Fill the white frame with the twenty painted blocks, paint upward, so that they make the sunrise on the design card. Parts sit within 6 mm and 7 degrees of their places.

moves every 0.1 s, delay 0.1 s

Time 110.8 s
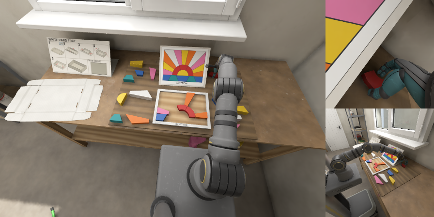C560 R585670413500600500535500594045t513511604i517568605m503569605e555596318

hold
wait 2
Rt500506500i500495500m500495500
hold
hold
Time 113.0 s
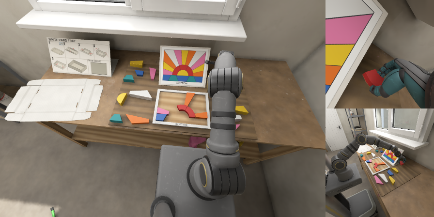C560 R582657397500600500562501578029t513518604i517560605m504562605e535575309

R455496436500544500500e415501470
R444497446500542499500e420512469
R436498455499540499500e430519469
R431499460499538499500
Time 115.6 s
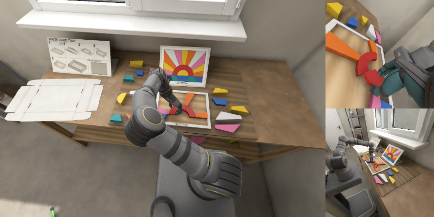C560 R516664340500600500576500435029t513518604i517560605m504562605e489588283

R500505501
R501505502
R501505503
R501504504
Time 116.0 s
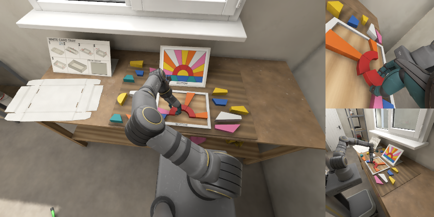C560 R516665340500600500576500435029t513518604i517560605m504562605e489589283

R501505503
R501505502
R501506501
R501506500
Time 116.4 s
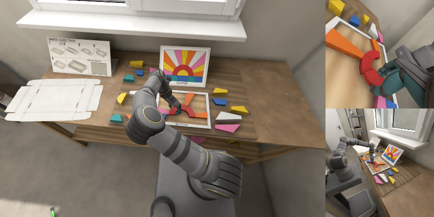C560 R515667341500600500576500435029t513518604i517560605m504562605e489590284

R501506500
R501504500
hold
hold
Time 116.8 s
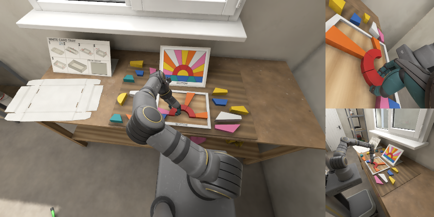C560 R515669341500600500576500435029t513518604i517560605m504562605e489591285

hold
Rt500505499i500496499m500498499
Rt500499500i500499500m500499500
Ri500501500m500501500
Rt500499500i500502500m500502500
Rt500499500i500503500m500503500
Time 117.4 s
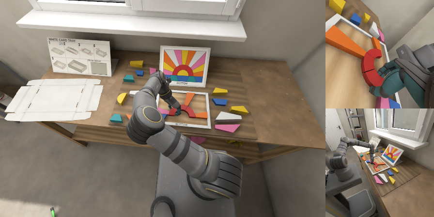C560 R515669341500600500576500435033t513516604i517561605m504563605e489591285

Rt500498500i500503500m500503500
hold
Rt500498500i500503500m500501500
R501494500
R501484500
R508474497500503500500t500499500e502489494
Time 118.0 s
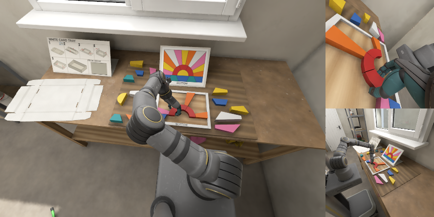C560 R515668342500600500576500435038t513514604i518565605m503565605e489590284

R521467492500508500500
R540469485500516500500
R559479479499523500500
R573491474499529500500
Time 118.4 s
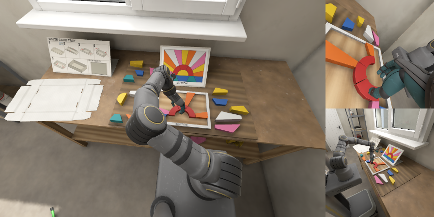C560 R524658338500600501568501426039t512514604i518566605m503565605e492584284

R579497472499531500500
R580499471500532499500e522498530
R581499471500532499500e527502535
R580500471500532499500
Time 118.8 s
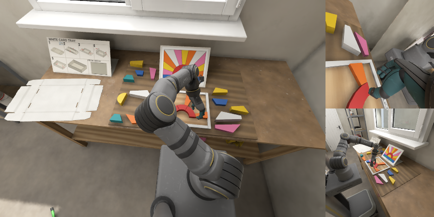C560 R550657329500600500537500407039t512514604i518566605m503565605e499582293

R580501471500532500500
R574503473500529500500
R565508476499526499500
R548513482499519499500
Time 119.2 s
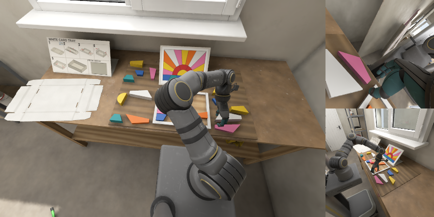C560 R576657320499600500501500400039t512514604i518566605m503565605e514584307

R529516489500511499500
R514514495
hold
R501504500500501500500
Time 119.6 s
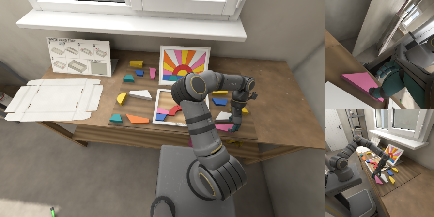C560 R586662316500600500488500401039t512514604i518566605m503565605e521587312

hold
hold
hold
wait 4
R501505500t500497500i500503500m500503500
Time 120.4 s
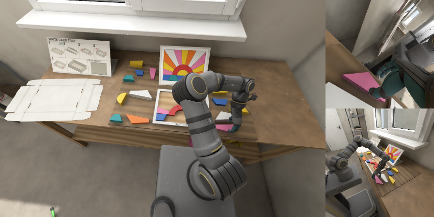C560 R586663316500600500487500401039t512514604i518566605m503565605e521587312

R501510499
R501517499
R500520499
R500518500
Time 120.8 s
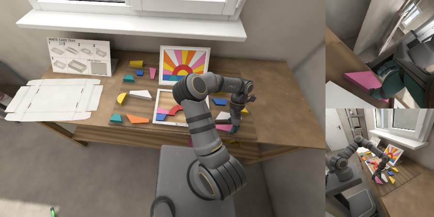C560 R586668316500600500487500401044t512511604i518568605m503568605e522590313

R501514500
hold
R500503500
R500501500
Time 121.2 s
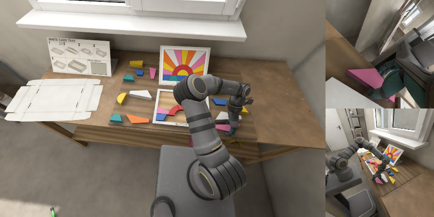C560 R586671316500600500487500401045t512511604i518568605m503568605e522591314

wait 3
Rt500506500i500495500m500496500
hold
Ri500495500m500496500
Rt500499500i500499500m500496500
